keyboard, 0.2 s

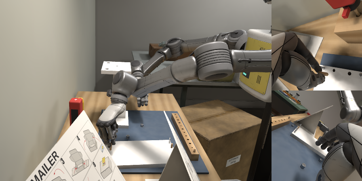R 61 496 1148, 4 88 -47, 11 -47 -87, 98, tips 9 -6 134, 25 109 135, 7 108 136, -11 109 131. L -64 508 800, 20 97 -15, 62 -1 79, 0, tips 17 -39 134, 17 -59 136, 7 -48 70, -11 -45 62. Base. Camera 590, 2 35 94, 100 -6 0

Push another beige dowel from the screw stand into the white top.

L> a8 f9 s2
